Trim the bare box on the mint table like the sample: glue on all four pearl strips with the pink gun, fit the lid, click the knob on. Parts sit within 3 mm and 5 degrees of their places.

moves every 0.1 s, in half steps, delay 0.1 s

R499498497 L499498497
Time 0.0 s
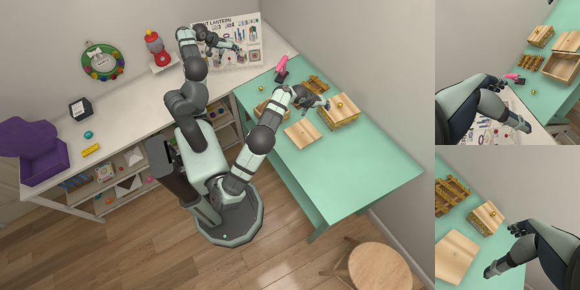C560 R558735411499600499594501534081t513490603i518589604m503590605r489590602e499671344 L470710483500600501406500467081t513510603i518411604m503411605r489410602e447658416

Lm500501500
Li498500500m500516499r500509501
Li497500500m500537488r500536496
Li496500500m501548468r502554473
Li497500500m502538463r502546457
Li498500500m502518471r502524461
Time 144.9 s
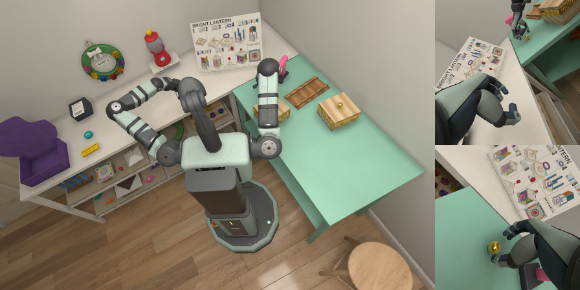C560 R506787500500600500466500594044t513511605i520567605m505568605r492534556e514687430 L411763480504600503429505430014t514479590i514442592m505463562r492467555e348696410

R502518496
R501510498
hold
hold
hold
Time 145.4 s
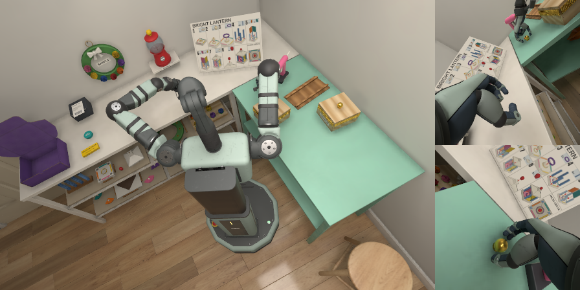C560 R506791500500600500466500594044t513511605i520567605m505568605r492534556e514690432 L411763480504600503429505430014t514479590i514442592m505463562r492467555e348696410

Rt500503500i500497500m500496500
Rt500505500i500495500m500495500
Ri500495500m500495500
Rt500504500i500495500m500495500
Rt500504500i500495500m500495500
Rt500504500i500495500m500495500
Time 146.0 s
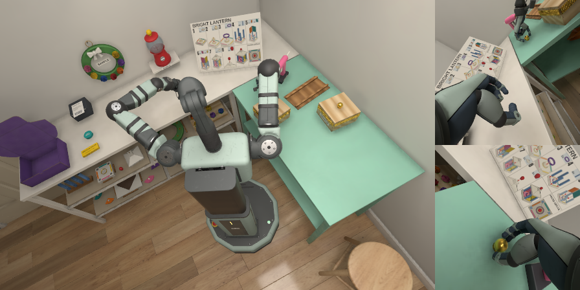C560 R506791500500600500466500594033t513516605i520561605m505562605r492534556e514690432 L411763480504600503429505430014t514479590i514442592m505463562r492467555e348696410

Rt500504500i500495500m500495500
Rt500505500i500495500m500495500
Rt500505500i500495500m500495500
Rt500501500i500499500m500495500
Rm500494500
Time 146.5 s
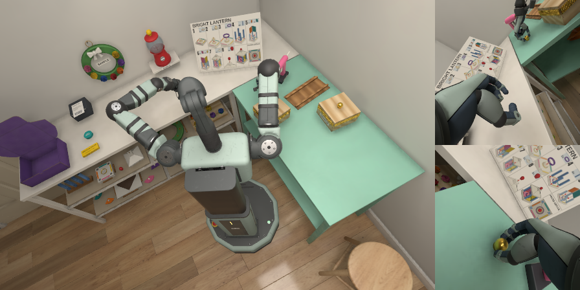C560 R506791500500600500466500594023t513520605i520556606m505555606r492534556e514690432 L411763480504600503429505430014t514479590i514442592m505463562r492467555e348696410

Rt500506499i499497499m500498499
Rt501512497i499494498m500498498r500500498
Ri499495499
Rt501512497i500495499m500496498r500500497
Ri499494498
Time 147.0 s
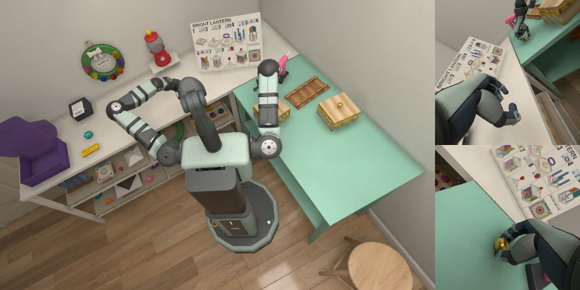C560 R506791500500600500466500594021t513522604i520556605m505554605r492534554e514690432 L411763480504600503429505430014t514479590i514442592m505463562r492467555e348696410

Ri499493498m500495498r500500498
Rr500500498
Rt501511497r500500498
R501490498t501512497i499493498r500500498
R501474498m499494498r500500498
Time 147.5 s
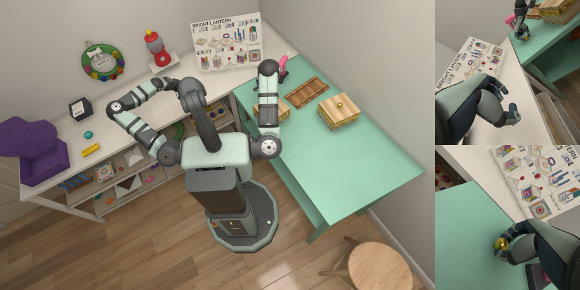C560 R506791500500600500466500594021t513522604i520555605m505554605r492534551e514690432 L411763480504600503429505430014t514479590i514442592m505463562r492467555e348696410

R500454489498494495500i499492498r500500498
R501432474492484488500t501513497r500501498
R503422449489474486500r500501498
R512420418484466491500
R521428398485460500500t501514496r500501499
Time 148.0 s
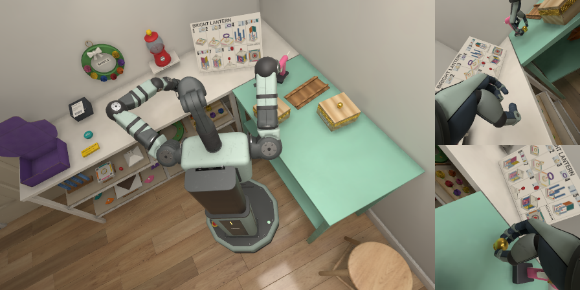C560 R507776492508600494454509588020t512522604i520555605m505553605r492535548e511680424 L411763480504600503429505430014t514479590i514442592m505463562r492467555e348696410

R526432391490458507500t502515496i499492498
R531436387498456510500
R532440383503454512500
R529458386510456513500
R527488398512462512500
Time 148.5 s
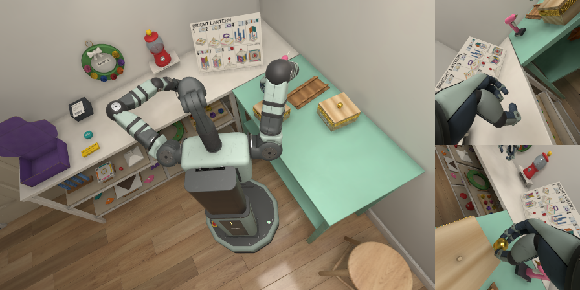C560 R514760463505600494423507564020t512522604i520555605m505553605r492536547e520665404 L411763480504600503429505430014t514479590i514442592m505463562r492467555e348696410

R520514426509474509500
R510530463505486504500
R504528491
hold
hold
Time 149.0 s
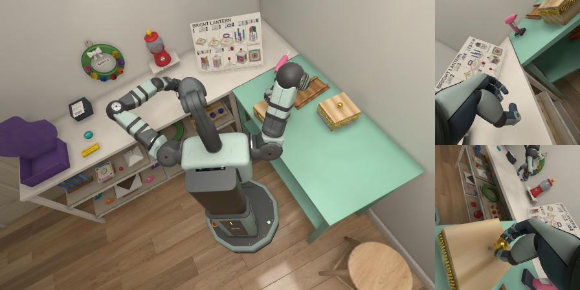C560 R517764451500600500414500550020t512522604i520555605m505553605r492536547e528664398 L411763481504600503429505430014t514479590i514442592m505463562r492467555e348696410

R500498496
hold
R501502498
R501506498
R500510496
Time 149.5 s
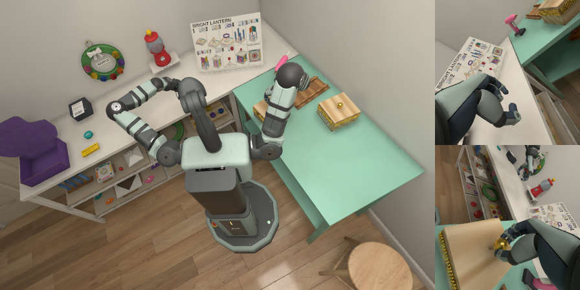C560 R517764451500600500414500551020t512522604i520555605m505553605r492536547e528665398 L411763480504600503429505430014t514479590i514442592m505463562r492467555e348696410

R501512494
R501510494
R500508496
R501506498
R501506498
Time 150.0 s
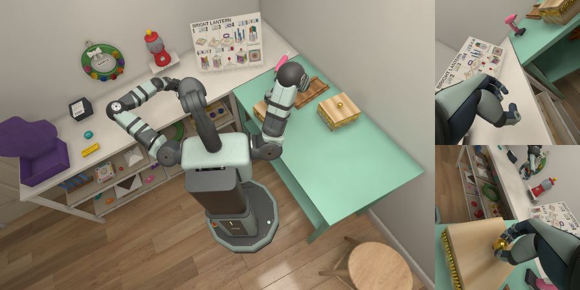C560 R517767450500600500414500551020t512522604i520555605m505553605r492536547e529665400 L411763480504600503429505430014t514479590i514442592m505463562r492467555e348696410

R501508498
R501510498
R501508498
R501508498i498491497
R502506496
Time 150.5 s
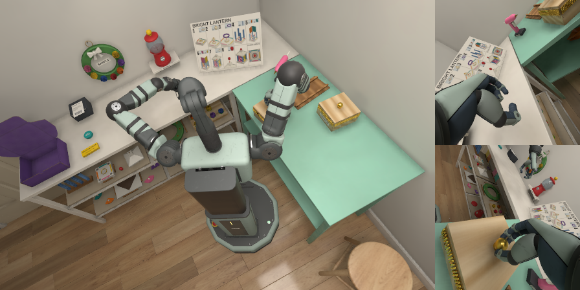C560 R517769450500600500414500551020t512522604i520555605m505553605r492536547e530667401 L411763480504600503429505430014t514479590i514442592m505463562r492467555e348696410

R502506496
hold
R499502497
hold
hold
Rt501513497i499492498
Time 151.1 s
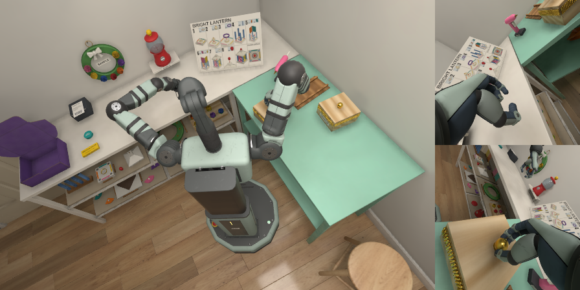C560 R517770450500600501414500551020t512522604i520555605m504553605r492536547e530667402 L411763480504600503429505430014t514479590i514442592m505463562r492467555e348696410

Rt501506499i500496499m500498499
Rt500499500i500501500m500501500
hold
Rt500499500m500501500
Ri500501500m500501500
Rt500498500i500502500m500502500
Rt501495500i500506500m500507500r500499501
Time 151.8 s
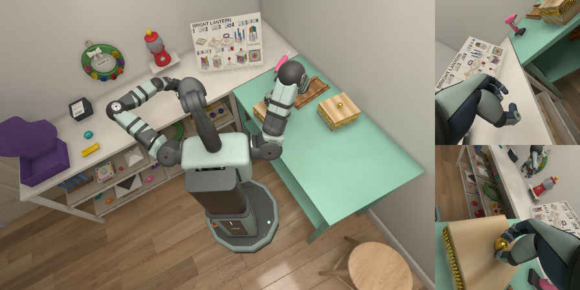C560 R517771450500600500414500551024t512520605i520557605m504555605r492536547e530667402 L411763480504600503429505430014t514479590i514442592m505463562r492467555e348696410

Ri500505500r500499504
Rt500498500i500503500r500498505
Rm501502500r500498505
R500494500t500501500m501500500r500499504
R498486499500502500500r500500503
